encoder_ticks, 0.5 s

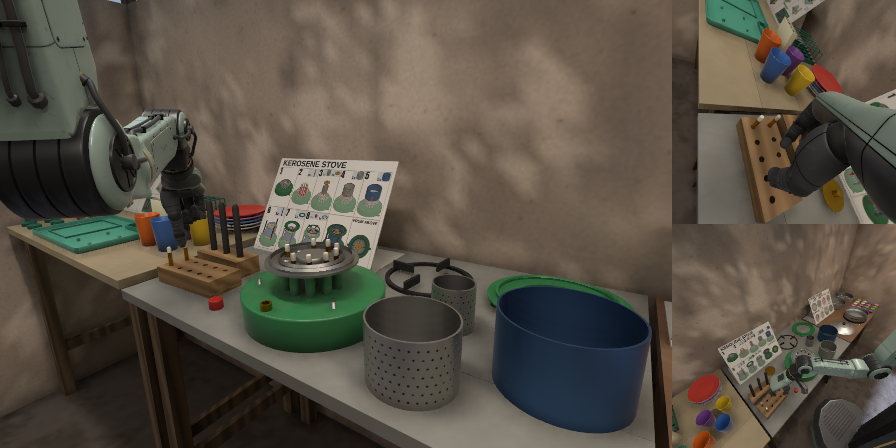R joints -54 4 98 2 -65 -4, 366 445 132, 0 -1 -100, 53 85 -1, 19, tips 19 30 148, 20 83 150, 8 52 89, -13 49 79. Torso joints 778. Base. Camera 51 -386 357, 67 70 -25, 72 -69 -3
1429,2096,3160,2073,1304,2002,19,19,30,148,20,83,150,8,52,89,-13,49,79,778,0,0,2048

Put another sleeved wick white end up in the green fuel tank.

1355,2212,2973,2026,1381,2085,20,20,30,148,20,83,150,8,53,90,-13,48,79,778,0,0,2048
